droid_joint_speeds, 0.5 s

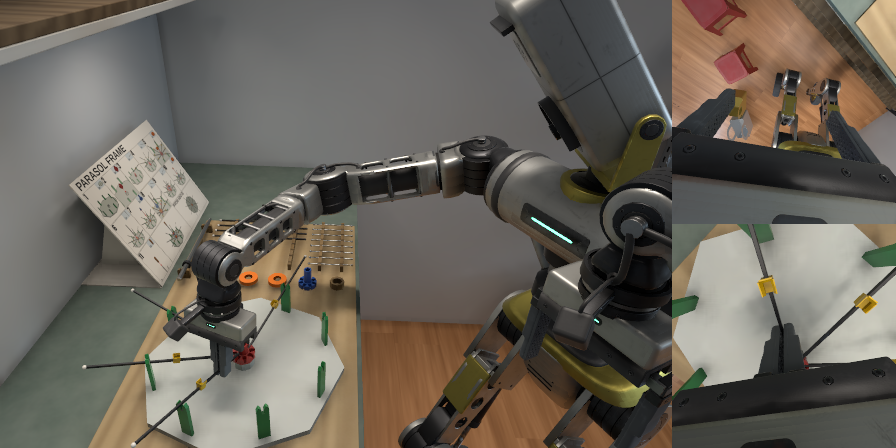R joints 74 31 -77 66 76 -83 -7, 573 -201 73, 8 7 -99, 66 -76 0, 2. L joints 119 58 -82 129 124 -104 77, 282 199 322, 0 0 -100, 0 -100 0, 110. Torso joints 366. Base. Camera 650 372 701, -38 -77 -52, -90 43 3

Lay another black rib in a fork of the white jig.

[-0.03, -0.01, 0.00, -0.02, -0.01, 0.03, -0.01, 1.00, 0.00, 0.00, 0.00, 0.00, 0.00, 0.00, 0.00, 0.00, 0.000, 0.000, 0.000, 0.000]
